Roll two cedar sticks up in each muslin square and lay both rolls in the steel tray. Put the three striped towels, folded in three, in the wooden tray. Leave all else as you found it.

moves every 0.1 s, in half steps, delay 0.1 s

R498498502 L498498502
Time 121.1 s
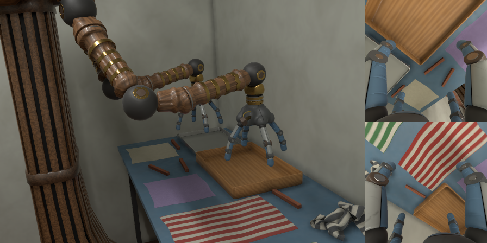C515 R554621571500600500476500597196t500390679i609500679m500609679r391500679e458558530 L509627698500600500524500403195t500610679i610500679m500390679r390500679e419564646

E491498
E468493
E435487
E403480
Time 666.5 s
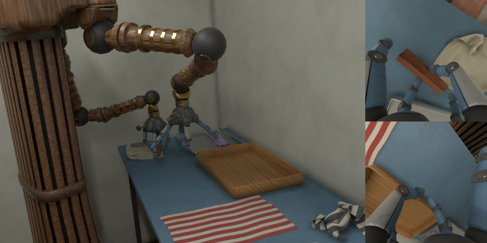C515 R490635643500600500476500597017t500482679i646500657m500518679r354500657e515521552 L449666734501600500400501504031t500524679i616500677m500473678r385500677e346615742

L471496546499492502500
L469498545499492502500
L469502545500492500500
L471504546502492501500
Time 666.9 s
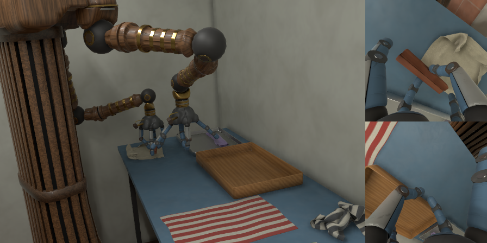C515 R490635643500600500476500597017t500482679i646500657m500518679r354500657e515521552 L442666746500600500400500497031t500524679i616500677m500473678r385500677e340614745

L471504546502494501500
L472506544500494500500
L471506543500492500500
L469506545500492500500
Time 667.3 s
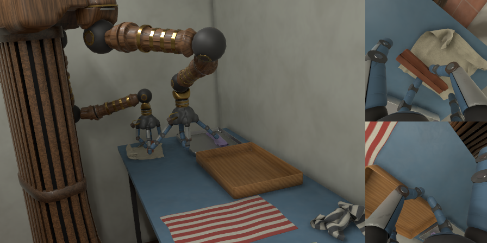C515 R490635643500600500476500597017t500482679i646500657m500518679r354500657e515521552 L437667755500600501400500492031t500524679i616500677m500473678r385500677e334612747

L471506546500492500500
L472506544500494500500
L477504535500496500500
L483502525500496500500
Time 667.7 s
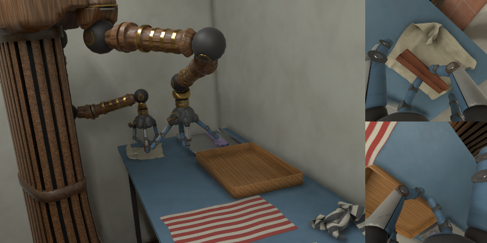C515 R490635643500600500476500597017t500482679i646500657m500518679r354500657e515521552 L431669765500600500401500487031t500524679i616500677m500473678r385500677e329610749

L490500512
hold
Lm499511495
hold
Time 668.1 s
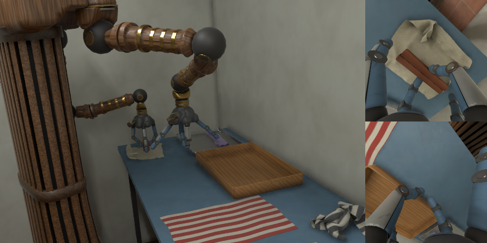C515 R490635643500600500476500597017t500482679i646500657m500518679r354500657e515521552 L431669766500600500401500486031t500524679i616500677m500473678r385500677e328610750

Lm500511495
hold
hold
hold
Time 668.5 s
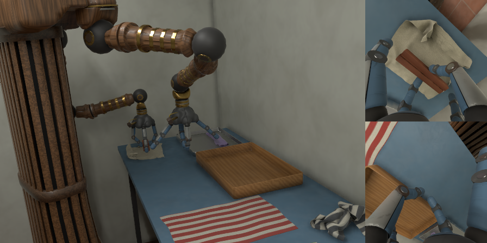C515 R490635643500600500476500597017t500482679i646500657m500518679r354500657e515521552 L431669766500600500401500486031t500524679i616500677m500473679r385500677e328610750

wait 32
Lt500491496
hold
hold
L497510500
L497520500t500492496
L497522500
L498520499
